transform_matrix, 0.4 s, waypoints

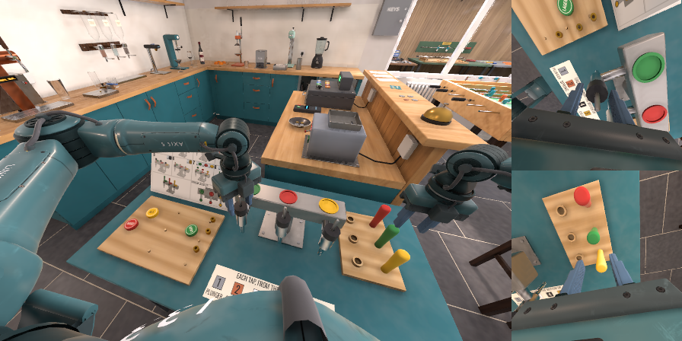R 441 -340 186, 0 0 -100, -10 -100 0, 46. L 395 115 215, -1 0 -100, 76 -65 0, 47. Base. Head 11 40. Camera 113 16 589, 75 15 -64, 19 -98 0
right matrix: 0.995 -0.099 -0.004 0.441 -0.099 -0.995 0.003 -0.340 -0.004 -0.003 -1.000 0.186; gripper: 0.046
left matrix: 0.651 0.759 -0.005 0.395 0.759 -0.651 -0.004 0.115 -0.006 -0.002 -1.000 0.215; gripper: 0.047
base: 0.000 0.000 0.000
head: 0.193 0.700

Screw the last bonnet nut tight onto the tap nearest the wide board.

left matrix: -0.147 0.989 -0.006 0.395 0.989 0.147 -0.003 0.115 -0.002 -0.007 -1.000 0.215
